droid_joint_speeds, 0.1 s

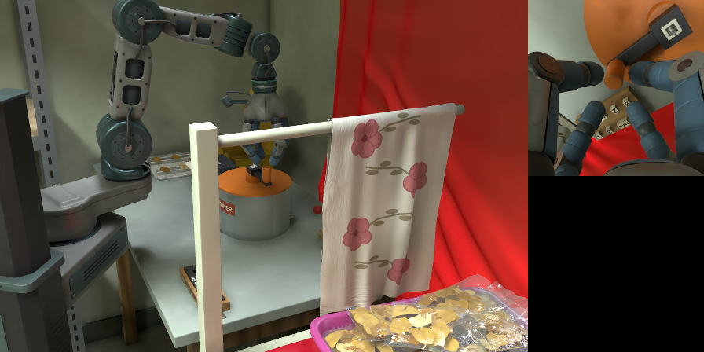R joints 31 24 3 108 11 67 -19, 369 -377 970, -5 -6 -100, 70 -72 1, 39, tips 0 -29 157, 30 0 157, 0 29 157, -29 0 158. Torso joints 530. Base. Camera -846 -667 1421, 90 22 -37, 24 -97 1

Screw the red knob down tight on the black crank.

[0.22, -0.13, 0.34, -0.81, -0.69, 0.53, -0.08, 0.69, 0.000, 0.000, 0.000, 0.000, 0.000, 0.000, 0.000, 0.000, 0.000, 0.000, 0.000, 0.000, 0.000, 0.000, 0.000, 0.00]
